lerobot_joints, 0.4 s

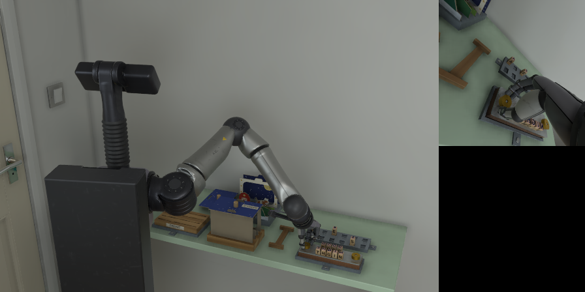R joints 121 25 -72 118 -64 65 58, 234 -534 43, 0 0 -100, 83 -55 0, 24, tips 13 20 105, 20 56 106, 5 58 105, -8 34 55. Torso joints 707. Base. Camera -1167 -472 917, 92 14 -36, 15 -99 -1
{"j1.pos": 121.1, "j2.pos": 24.9, "j3.pos": -72.4, "j4.pos": 117.5, "j5.pos": -63.8, "j6.pos": 64.9, "j7.pos": 58.3, "grip.pos": 30, "thumb_x.pos": 12.7, "thumb_y.pos": 20.1, "thumb_z.pos": 104.6, "index_x.pos": 20.2, "index_y.pos": 56.4, "index_z.pos": 105.5, "middle_x.pos": 5.3, "middle_y.pos": 57.7, "middle_z.pos": 105.5, "ring_x.pos": -8.1, "ring_y.pos": 33.7, "ring_z.pos": 55.1, "t1.pos": 707.3, "forward.pos": 0.0, "left.pos": 0.0, "turn_left.pos": 0.0}

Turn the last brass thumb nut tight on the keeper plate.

{"j1.pos": 121.2, "j2.pos": 19.5, "j3.pos": -70.1, "j4.pos": 122.2, "j5.pos": -55.5, "j6.pos": 53.8, "j7.pos": 69.6, "grip.pos": 9, "thumb_x.pos": 12.7, "thumb_y.pos": 22.8, "thumb_z.pos": 104.3, "index_x.pos": 20.0, "index_y.pos": 51.7, "index_z.pos": 105.4, "middle_x.pos": 5.3, "middle_y.pos": 50.1, "middle_z.pos": 105.5, "ring_x.pos": -8.1, "ring_y.pos": 33.7, "ring_z.pos": 55.2, "t1.pos": 706.4, "forward.pos": 0.0, "left.pos": 0.1, "turn_left.pos": 0.0}
